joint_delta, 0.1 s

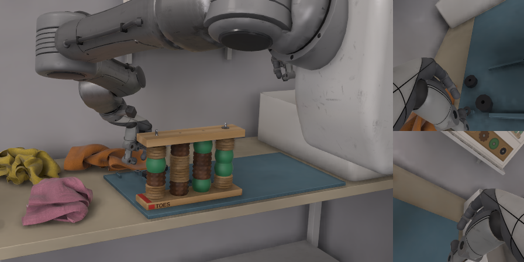R joints 81 65 -83 132 50 -84 104, 607 -194 1062, 0 0 -100, 97 -25 0, 10, tips 17 32 123, 18 69 123, 7 47 80, -11 43 71. L joints 69 36 -81 67 103 -33 -28, 774 102 844, 3 -6 -100, -50 86 -7, 9, tips 17 -32 122, 18 -69 123, 7 -47 80, -11 -44 71. Torso joints 763. Base. Camera -527 632 1288, 86 -45 -25, -46 -89 3

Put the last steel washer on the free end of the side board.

R500500500500500500500499t500499500i500500500m500500500r500500499 L499499499499497503500499t500500500i499500500m500500500r500500500 B500500500
